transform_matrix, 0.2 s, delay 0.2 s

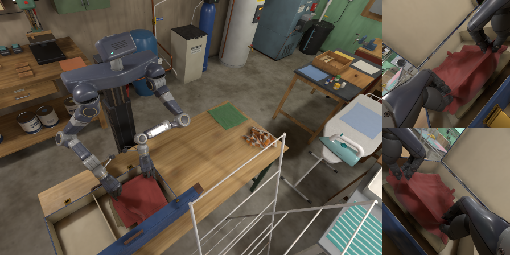R 433 -274 88, 14 4 -99, 95 29 14, 2, tips 15 33 124, 21 51 126, 2 50 126, -13 48 122, -28 87 110. L 433 -99 89, 13 -4 -99, -95 29 -14, 0, tips 17 -35 124, 21 -51 126, 3 -49 126, -13 -47 122, -28 -87 110. Base. Camera 1044 -350 1235, -49 47 -73, 62 78 9
right matrix: -0.293 0.946 0.138 0.433 0.956 0.290 0.042 -0.274 0.000 0.144 -0.990 0.088; gripper: 0.002; thumb: 0.015 0.033 0.124; index: 0.021 0.051 0.126; middle: 0.002 0.050 0.126; ring: -0.013 0.048 0.122; little: -0.028 0.087 0.110
left matrix: -0.298 -0.945 0.134 0.433 -0.955 0.295 -0.042 -0.099 0.000 -0.141 -0.990 0.089; gripper: 0.000; thumb: 0.017 -0.035 0.124; index: 0.021 -0.051 0.126; middle: 0.003 -0.049 0.126; ring: -0.013 -0.047 0.122; little: -0.028 -0.087 0.110
base: 0.000 0.000 0.000

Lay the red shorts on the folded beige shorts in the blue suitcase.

right matrix: -0.293 0.947 0.135 0.424 0.956 0.290 0.044 -0.274 0.003 0.142 -0.990 0.066; gripper: 0.000; thumb: 0.021 0.072 0.104; index: 0.018 0.027 0.114; middle: 0.005 0.038 0.119; ring: -0.013 0.047 0.121; little: -0.027 0.088 0.109
left matrix: -0.298 -0.945 0.133 0.425 -0.955 0.295 -0.040 -0.097 -0.001 -0.139 -0.990 0.067; thumb: 0.020 -0.073 0.105; index: 0.018 -0.028 0.115; middle: 0.005 -0.037 0.119; little: -0.028 -0.089 0.109
